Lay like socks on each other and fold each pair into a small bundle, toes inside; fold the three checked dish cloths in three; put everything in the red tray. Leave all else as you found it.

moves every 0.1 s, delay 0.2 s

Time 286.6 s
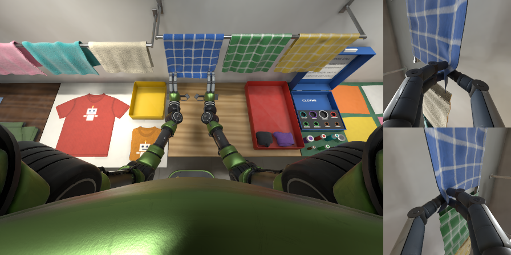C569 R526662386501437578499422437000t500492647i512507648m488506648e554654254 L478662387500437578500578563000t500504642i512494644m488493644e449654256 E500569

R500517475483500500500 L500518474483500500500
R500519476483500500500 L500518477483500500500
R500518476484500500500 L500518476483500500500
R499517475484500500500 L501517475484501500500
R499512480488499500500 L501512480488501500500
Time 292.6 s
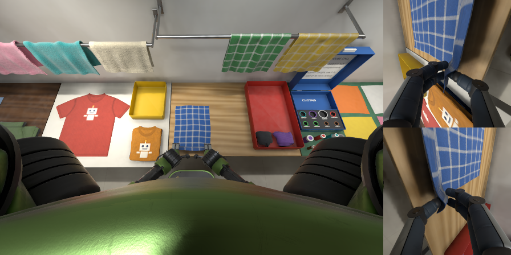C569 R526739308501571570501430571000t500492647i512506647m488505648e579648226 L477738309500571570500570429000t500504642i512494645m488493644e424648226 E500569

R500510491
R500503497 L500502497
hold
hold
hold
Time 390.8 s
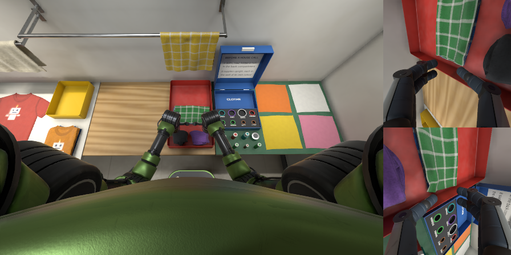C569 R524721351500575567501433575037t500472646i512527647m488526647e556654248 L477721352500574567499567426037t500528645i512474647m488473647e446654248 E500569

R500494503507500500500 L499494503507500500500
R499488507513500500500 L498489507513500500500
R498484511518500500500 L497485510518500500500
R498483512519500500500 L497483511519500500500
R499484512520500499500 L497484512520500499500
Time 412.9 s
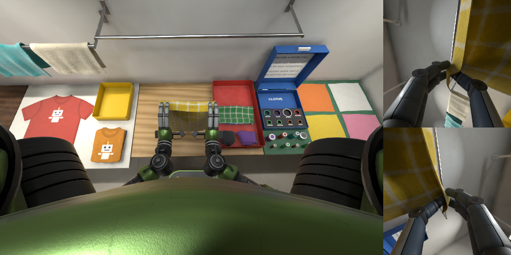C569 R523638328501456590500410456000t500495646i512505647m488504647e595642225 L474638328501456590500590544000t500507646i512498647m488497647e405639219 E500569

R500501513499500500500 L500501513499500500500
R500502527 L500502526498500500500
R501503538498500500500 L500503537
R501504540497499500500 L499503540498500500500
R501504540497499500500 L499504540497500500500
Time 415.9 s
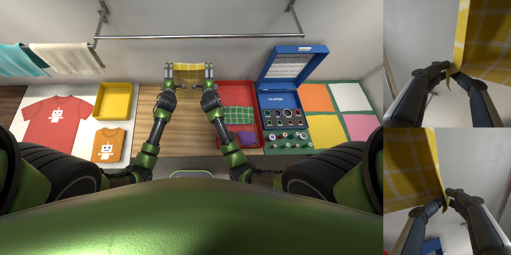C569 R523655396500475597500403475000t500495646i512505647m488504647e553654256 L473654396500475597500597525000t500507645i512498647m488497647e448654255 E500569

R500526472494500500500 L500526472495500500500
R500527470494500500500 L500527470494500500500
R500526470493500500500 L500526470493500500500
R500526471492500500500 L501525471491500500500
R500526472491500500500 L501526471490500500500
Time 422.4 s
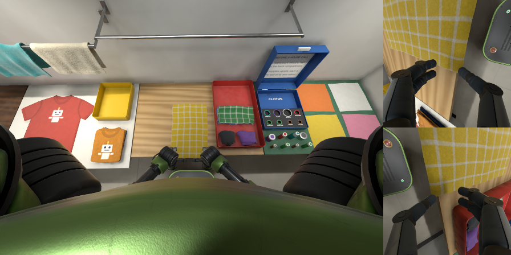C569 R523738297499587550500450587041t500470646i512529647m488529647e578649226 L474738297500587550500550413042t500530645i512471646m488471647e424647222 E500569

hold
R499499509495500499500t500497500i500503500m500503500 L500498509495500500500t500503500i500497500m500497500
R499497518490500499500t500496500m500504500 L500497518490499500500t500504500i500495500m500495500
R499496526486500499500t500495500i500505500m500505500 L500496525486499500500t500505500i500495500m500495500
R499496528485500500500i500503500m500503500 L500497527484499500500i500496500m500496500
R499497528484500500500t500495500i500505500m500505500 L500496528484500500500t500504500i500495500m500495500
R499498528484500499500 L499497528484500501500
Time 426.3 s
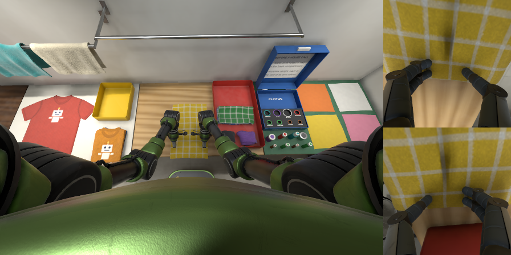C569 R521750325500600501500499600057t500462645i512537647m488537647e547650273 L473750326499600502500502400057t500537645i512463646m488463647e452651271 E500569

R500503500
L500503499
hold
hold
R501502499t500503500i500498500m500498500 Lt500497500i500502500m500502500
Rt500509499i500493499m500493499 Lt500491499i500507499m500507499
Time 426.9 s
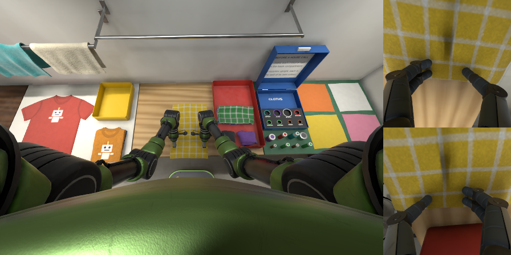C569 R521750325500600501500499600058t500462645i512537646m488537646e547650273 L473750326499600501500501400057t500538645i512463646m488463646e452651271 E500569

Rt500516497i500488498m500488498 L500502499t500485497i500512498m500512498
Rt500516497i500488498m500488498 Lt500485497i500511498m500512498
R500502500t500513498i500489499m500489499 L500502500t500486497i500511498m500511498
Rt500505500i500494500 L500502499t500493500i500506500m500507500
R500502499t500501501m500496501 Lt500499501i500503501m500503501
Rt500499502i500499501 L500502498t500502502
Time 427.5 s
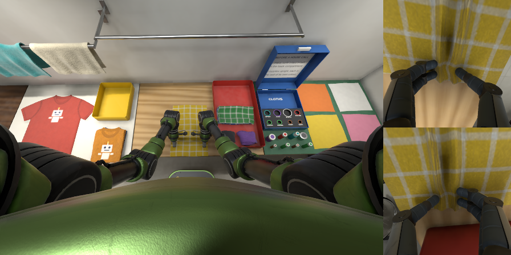C569 R522750325500600502500498600029t500478642i512525645m488525645e548651272 L473750326499600502500502400030t500522642i512475644m488475644e452651270 E500569

Rt500498502m500500501
Lt500503502i500500501m500500501
Ri500500501m500500501
Rt500497502 Lt500504502i500499501m500499501
Rt500496502i500501501m500501501 Lt500505502i500498501
R500503498t500493502i500504501m500505501 Lt500508502i500495501m500495501
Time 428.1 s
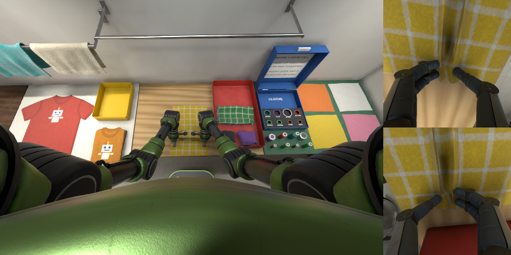C569 R522750325500600502500498600024t500480644i512522646m488522646e547651272 L474750326499600503500503400025t500520643i512478645m488478645e452651271 E500569

Rt500489502i500508501m500508501 Lt500511502i500492501m500492501
Rt500488502i500509501m500509501 Lt500512502i500491501m500491501
R500502498t500488502i500509501m500509501 L499503498t500512502i500492501m500491501
Rt500488501i500508500m500508500 Lt500512502i500493501m500493501
Rt500489501i500506500m500507500 Lt500512502i500494501m500494501
Rt500490501i500504500 Lt500511502
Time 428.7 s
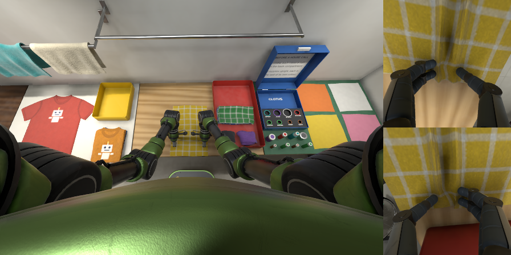C569 R521750325500600502500498600040t500472645i512529647m488529646e547651272 L474750326499600502500502400039t500527644i512471646m488471646e452651271 E500569

Rt500502500i500498500m500498500 L499503497t500500501i500501500m500501500
Rt500511498i500491499m500490499 Lt500491499i500508499m500508499
Rt500519495i500485497m500485497 L500503498t500483496i500514497m500514497
Rt500520495i500484497m500484497 Lt500481495i500516497m500515497
Rt500515496i500487497m500487497 Lt500485495i500513497m500513497
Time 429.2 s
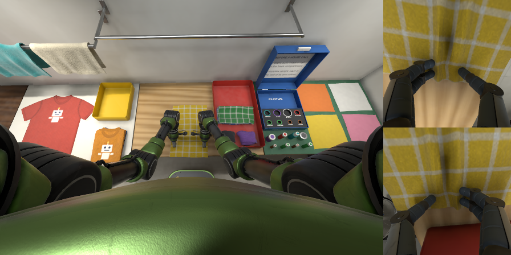C569 R521750325500600501500499600039t500473644i512529646m488529646e547651272 L473750326499600502500502400039t500528644i512471646m488471646e452651271 E500569

R500501500t500505500i500494500m500494500 Lt500494500i500506500m500506500
R500501499t500500502i500498501m500498501 L500501498t500500502
R500502499t500493503i500504502m500504502 L500502498t500507504i500496502m500496502
Rt500489504i500507503m500507503 Lt500511504i500493503m500494503
Rt500489504i500508503m500508503 Lt500512504i500493503m500493503
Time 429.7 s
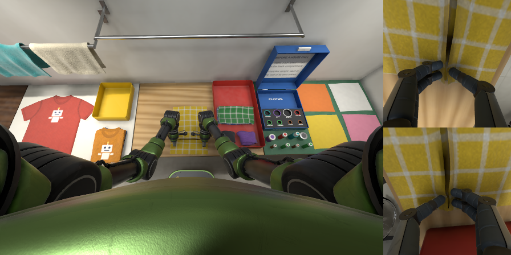C569 R521751325500600502500498600010t500488641i512515644m488515644e547651272 L474751325499600502500502400011t500512642i512484644m488484644e452651270 E500569

Rt500491504i500506503m500506503 L500503499501500500500t500510504i500495503m500495503
R501503499501500500500t500492504i500505503m500505503 Lt500509503i500495502m500495502
Rt500498502i500500501m500501501 Lt500501501i500500501m500500501
Rt500507498i500493498m500494498 Lt500493498i500507498m500507498
R501504498t500514495i500487496m500487496 L499504498t500486495i500512496m500512496
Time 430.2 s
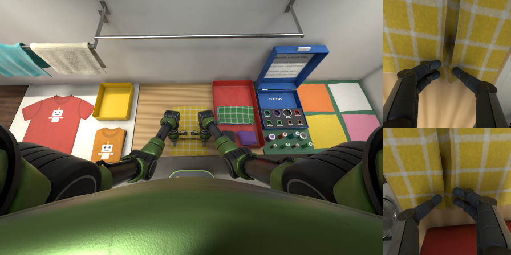C569 R521750326500600503500497600021t500481644i512520646m488520646e547651273 L474750326499600503500503400022t500519644i512480646m488480646e452651270 E500569

R501503499t500516493i500486495m500486495 L499503498t500484494i500513495m500513495
Rt500512495i500489497m500489497 L499502498501500500500i500510497m500510497
R500501498501500499500t500508497i500492498m500492498 L500501498t500492497i500508498m500508498
L500502498
R500502497t500508498m500493498 Lt500492497m500508498
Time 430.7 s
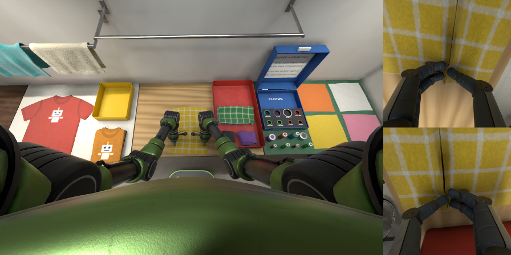C569 R522751325500600503500497600000t500493640i512509643m488509643e548651271 L473751325499600504500504400001t500508640i512490643m488489643e452651269 E500569

R501503498t500508497i500492497 L499503498i500508498m500508498
R501503499500500500500t500508497m500492497 Lt500491497
Rt500509496i500491497 L499504498501500500500m500509498
R500503498501500500500 Lm500509497
Lt500490496i500509497
L499504498
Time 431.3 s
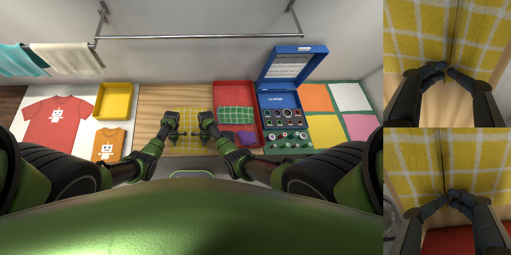C569 R521751325501600504500496600000t500494641i512509644m488509644e548651271 L474751326500600505500505400000t500508641i512491644m488490644e452652269 E500569

Rm500491497 L499503498
Lm500510497
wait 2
R501495500501500500500i500491497 L500495498501500500500t500489495
R500487501503500501500 L500487499502500500500
R500480503504500501500i500490496 L500480500503500499500i500510496m500510496
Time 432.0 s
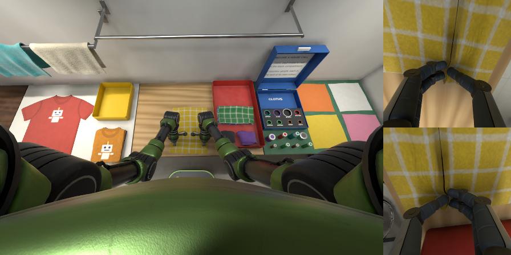C569 R521751325501600505500495600000t500494641i512509644m488509644e548651270 L473751326500600506500506400000t500508642i512491644m488491644e452652268 E500569

R500475503505500500500t500509496 L499476502504500499500
R500471506507500500500 L499471505507500500500m500511495
R500467510510500500500m500491497 L499467509509500500500
R501464513511500500500t500510496 L500463513511500500500
R501463514512500500500 L500463514511500500500
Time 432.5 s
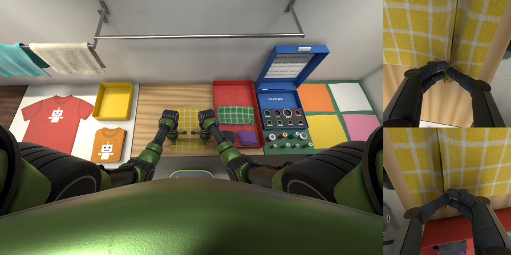C569 R521741327500599512500488599000t500494641i512508644m488508644e550653263 L474741327500599512500512401000t500507642i512492644m488491645e450653261 E500569

R501462514512500500500i500490496m500491496 L500463514512500500500
R500462514512500500500t500510495m500490496 L500463514512500500500
R500462514512500500500t500511495 L500463513512500500500
R500463514511500500500i500489496 L500463514512500500500
R501465513511500500500 L500465513511500501500
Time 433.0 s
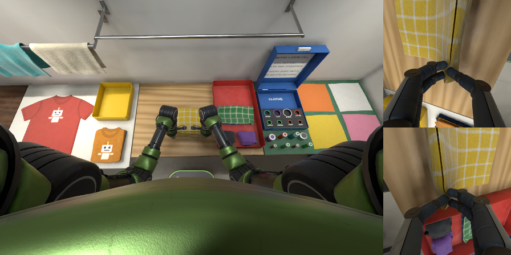C569 R521725334500596529500471596000t500495642i512508645m488508645e553654256 L474725334501596529500529404000t500507642i512492644m488491645e447654254 E500569

R501467512512500500500 L499466513511500501500
R500468512512500500500i500489495m500489495 L499468513512499500500
R500469512512500500500 L499469512512499500500
R500469512512500500500 L500469512512500500500
R500469512512500500500 L500469512512500500500
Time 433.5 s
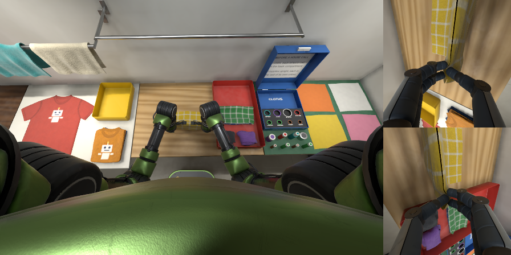C569 R521710340500589545500455589000t500495642i512508645m488508645e555654251 L474710340500589545501545411000t500507642i512492644m488491645e446654249 E500569

R501469513512500500500 L500469513512500500500
R500469513512500500500 L499469513512500500500
R501469513512500500500 L499469513512500501500
R500469512512500500500 L500468512512500500500
R501467509512500500500 L500466509512500500500
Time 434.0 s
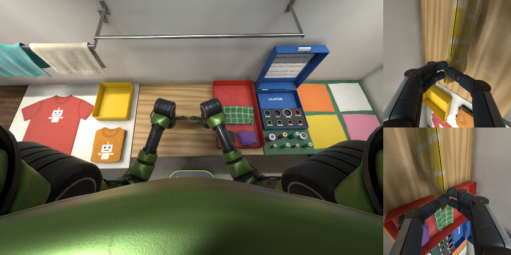C569 R521696347499580560500440580000t500495642i512508645m488508645e556654249 L474697347500580560501560420000t500507642i512492644m488491645e445654247 E500569

R500464506512500500500 L500464506512500500500
R500462503513500500500 L500463503513500500500
R500462503513500500500 L500462503513500500500
R501463503513500500500 L499463502513500500500
R501465503512501500500 L499464503512500501500
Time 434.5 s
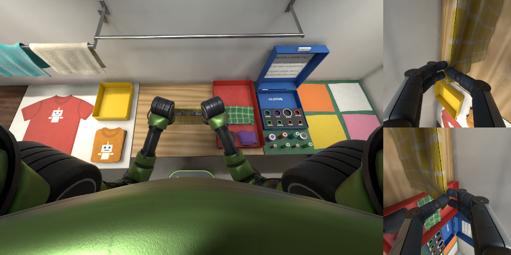C569 R521681351499568574500426568000t500495642i512508645m488508645e557654247 L474681351500568573501573432000t500507642i512492644m488491645e444654244 E500569

R501475502 L500475502509500501500
R500487500504500499500
hold
R500499499501500500500
hold
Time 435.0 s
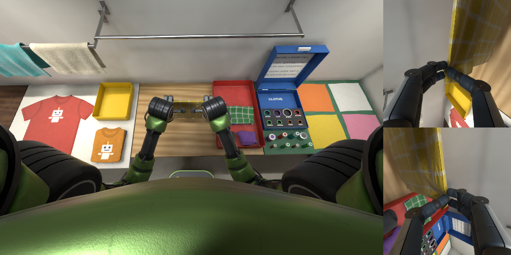C569 R521670352500558582500418558000t500495642i512508645m488508645e558654245 L474670352500558582500582442000t500507642i512492644m488491645e443654242 E500569

hold
hold
hold
R501500499
hold
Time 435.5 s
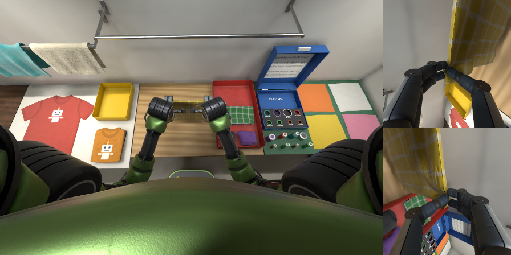C569 R521670352500557582500418557000t500495642i512508645m488508645e558654245 L474670352500558582500582442000t500507642i512492644m488491645e443654242 E500569

hold
hold
hold
hold
hold
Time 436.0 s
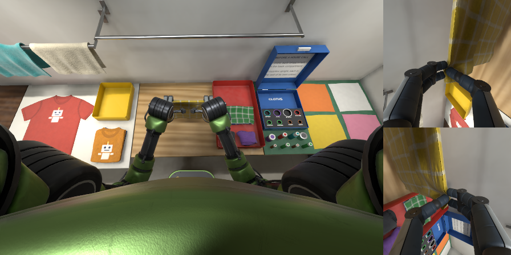C569 R521670352500557582500418557000t500495642i512508645m488508645e558654245 L474670352500558582500582442000t500507642i512492644m488491645e443654242 E500569

hold
hold
hold
hold
hold
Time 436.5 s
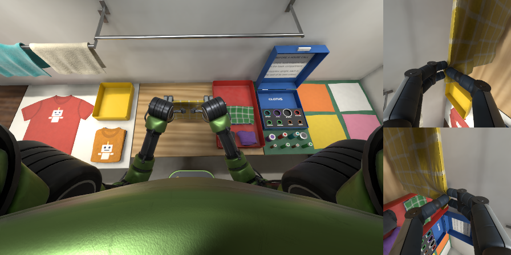C569 R521670352500557582500418557000t500495642i512508645m488508645e558654245 L474670352500558582500582442000t500507642i512492644m488491645e443654242 E500569

hold
hold
hold
hold
hold
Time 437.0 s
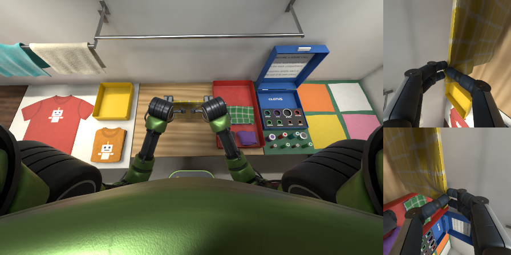C569 R521670352500557582500418557000t500495642i512508645m488508645e558654245 L474670352500558582500582442000t500507642i512492644m488491645e443654242 E500569

R500499499 L500498499
R499498499500500499500 L501498499
hold
hold
L500499499
hold
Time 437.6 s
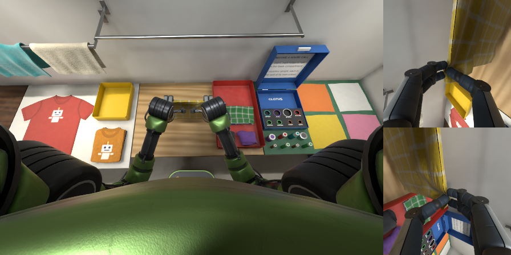C569 R521670352500557582500418557000t500495642i512507645m488508645e558654245 L474670352500558582500582442000t500507642i512493644m488491645e443654242 E500569

hold
B500499500
B502494500
B506485500
B510473500
L505500501500500500500 B514463500
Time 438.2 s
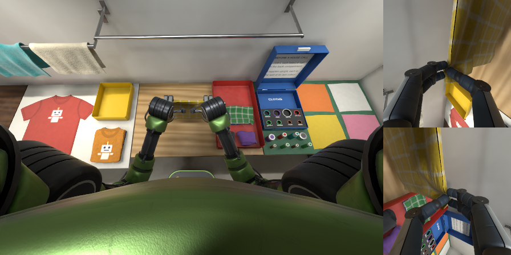C569 R522669352500557582499418557000t500495642i512507645m488508645e559654245 L474670352500558582500582442000t500507642i512493644m488491645e444654242 E500569

B517453500
L505499501 B520446500
B521440500
B523437499
B524435499
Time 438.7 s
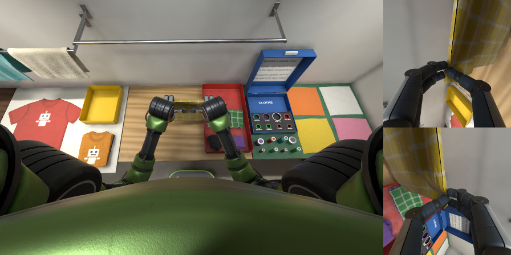C569 R522670352500557582500418557000t500495642i512507645m488508645e555654244 L475670352500558582500582442000t500507642i512493644m488491645e440654241 E500569

B524435500
B523436500
B522440500
B520445500
B517452500
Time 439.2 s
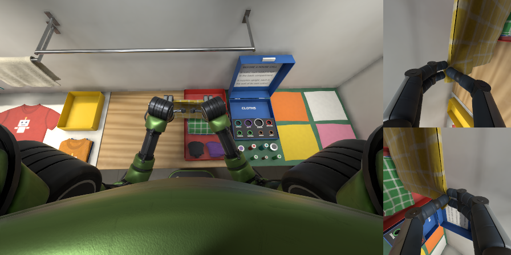C569 R521670352500557582500418557000t500495642i512507645m488508645e555654244 L474670352500558582500582442000t500507642i512493644m488491645e440654241 E500569

B514460500
B511470500
B507481500
B503491500
hold
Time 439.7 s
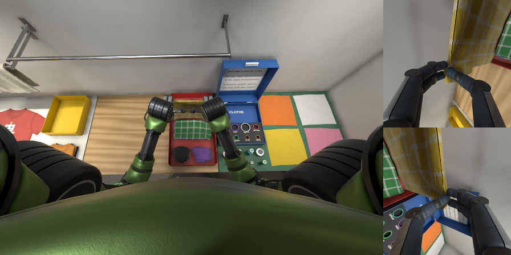C569 R520670352500557582500418557000t500495642i512507645m488508645e555654244 L473669352500558582500582442000t500507642i512493644m488491645e440654241 E500569

hold
hold
hold
hold
hold
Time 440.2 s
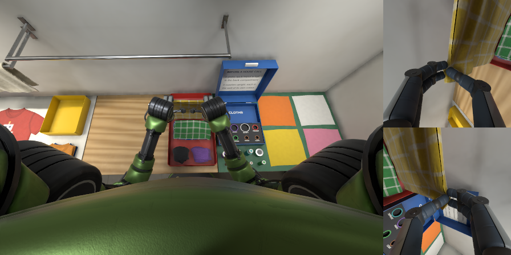C569 R521669352500557582499418557000t500495642i512507645m488508645e559654245 L474669352500558582501582442000t500507642i512493644m488491645e444654242 E500569

hold
hold
hold
hold
hold
